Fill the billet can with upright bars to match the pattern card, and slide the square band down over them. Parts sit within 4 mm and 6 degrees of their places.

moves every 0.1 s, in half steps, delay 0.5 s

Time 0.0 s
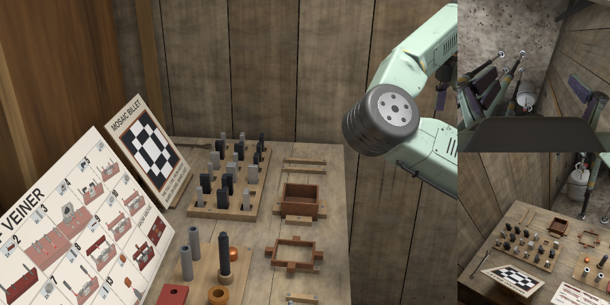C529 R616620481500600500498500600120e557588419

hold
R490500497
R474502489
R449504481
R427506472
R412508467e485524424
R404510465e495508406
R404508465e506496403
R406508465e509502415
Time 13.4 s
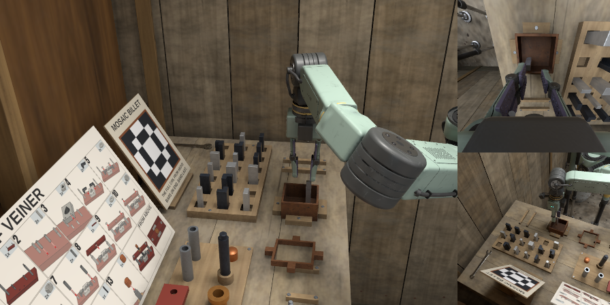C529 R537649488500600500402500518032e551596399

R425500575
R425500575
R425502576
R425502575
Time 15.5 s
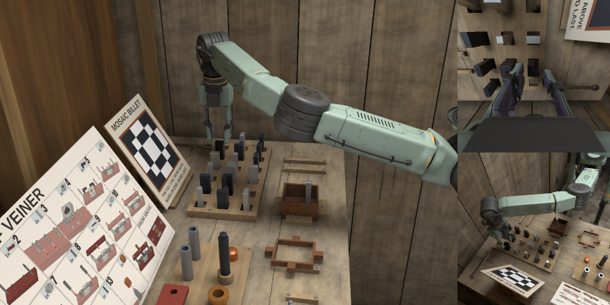C529 R487650540500600500402500519036e531602462

R500500500500500500469
R500500500
hold
hold
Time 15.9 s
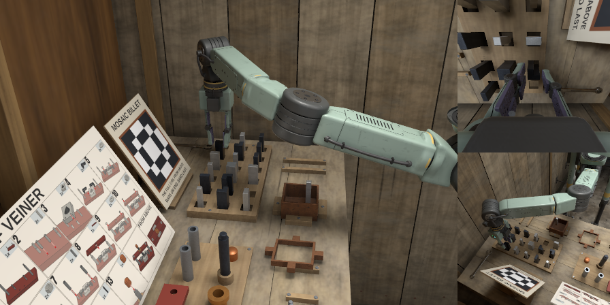C529 R487654539500600500402500519031e531604461

hold
hold
R500498500
R500486500
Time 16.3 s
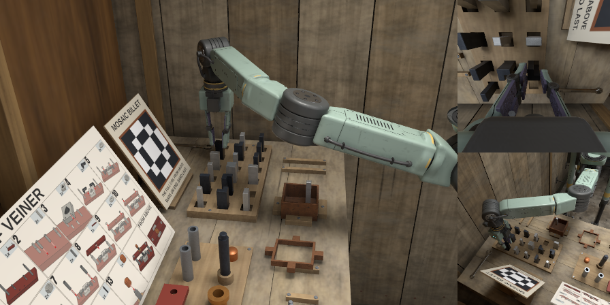C529 R487654539500600500402500519024e531604461

R500470500
R503444499
R508426494
R521426480
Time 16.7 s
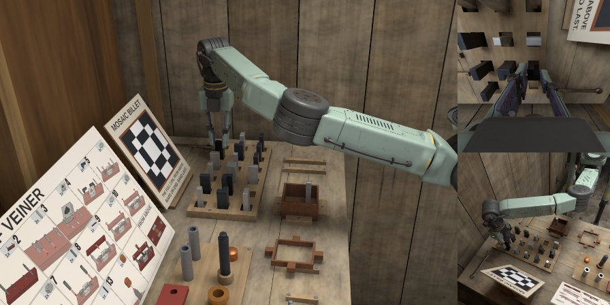C529 R487654539500600500402500519024e531604461

R540438462
R556462445
R570482432
R577494426
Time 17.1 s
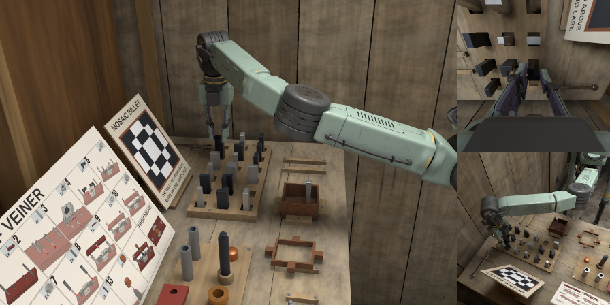C529 R487648539500600500402500519024e532601462

R579498425
R579500427
R577500426
R579500427e520518414
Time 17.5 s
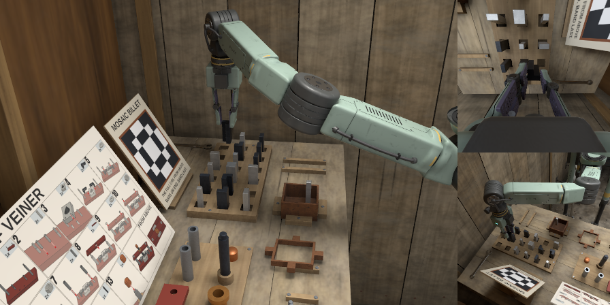C529 R494635532499600500402499519024e534594453

R581500425e519526416
R579500427
R577500426
R574500429
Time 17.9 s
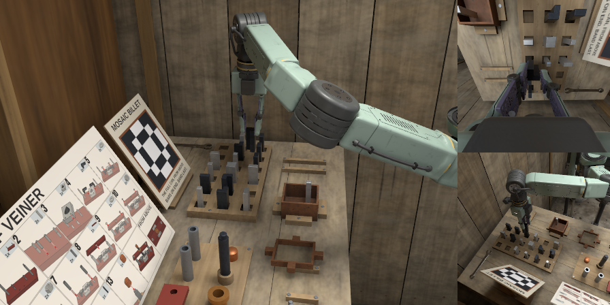C529 R510635517499600500402499519024e538590432

R567504436
R554506450
R536508467
R521510482
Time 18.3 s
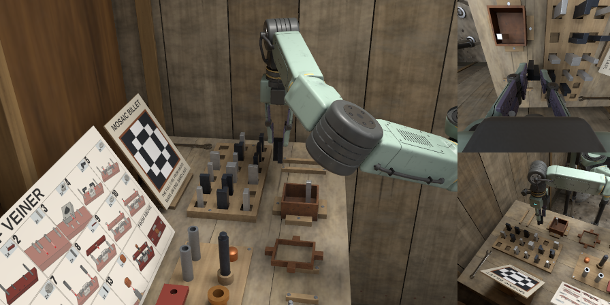C529 R526635501499600500402499519024e543593414

R509510490501498498500
hold
hold
hold
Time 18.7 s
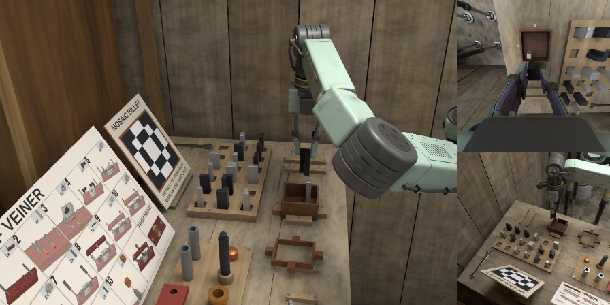C529 R540635487499600500402499519024e551594400

hold
hold
R500502500
R500504500501502498500
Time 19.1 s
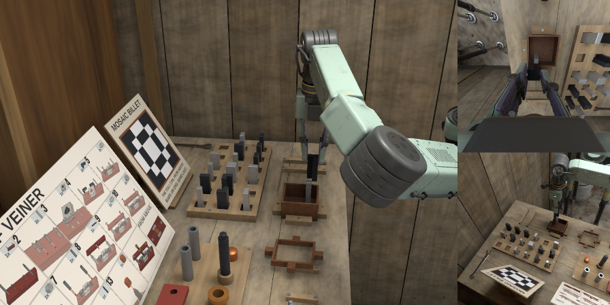C529 R543637485500600500402500518024e552596397

R500506500
R500510500
R500520500
R500528500
R500534500
R500540500
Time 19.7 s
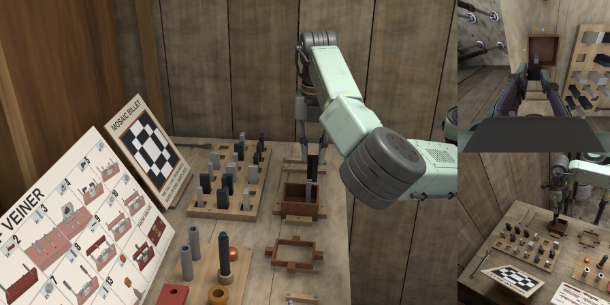C529 R543638485501600500402501519024e552596397

R502544501
R500542500
R500530500
R500514500
